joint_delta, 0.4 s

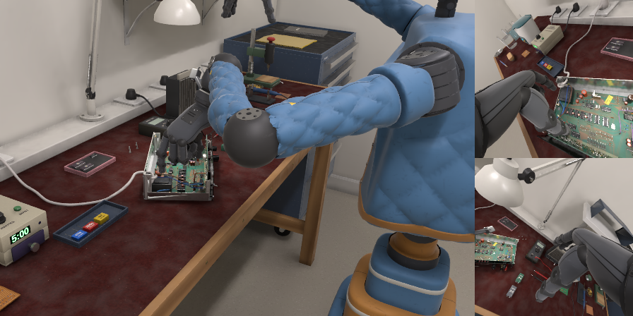R joints 118 10 -74 91 -104 103 -102, 498 19 375, 0 0 -100, 100 0 0, 96, tips 17 -13 122, 29 106 124, 6 107 125, -18 107 121. L joints 75 49 -72 113 51 -111 128, 514 296 88, 7 -16 -99, -32 -94 13, 54, tips 17 1 124, 28 -94 125, 6 -44 75, -13 -40 67. Torso joints 344. Camera 31 1116 546, 36 -83 -42, -90 -42 7

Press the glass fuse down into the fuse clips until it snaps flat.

R500500500500500500500500 L614400365335706457730500t500499500i500500500m500500499r500500500
